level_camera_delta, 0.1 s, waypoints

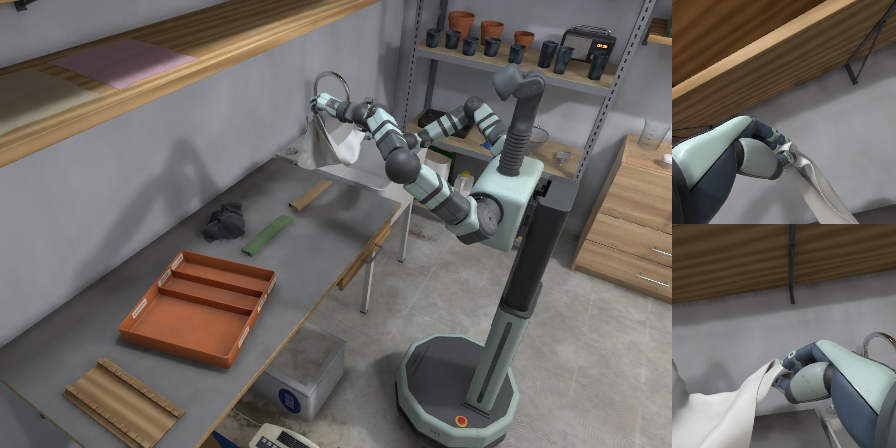R 110 873 1648, -90 27 -35, -44 -50 74, 0, tips 14 38 102, 19 47 104, 5 42 105, -10 40 102. L -36 660 1444, -42 61 68, 75 65 -12, 0, tips 13 -39 102, 19 -49 106, 4 -49 104, -10 -39 100. Base. Camera 2039, 2 62 78, 100 -3 0

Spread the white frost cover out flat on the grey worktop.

R504478510515500494500t503527482i497483492m500488493r500501500 L485520481501500499500t504474483i497524488m500509496r500499501 B500500500
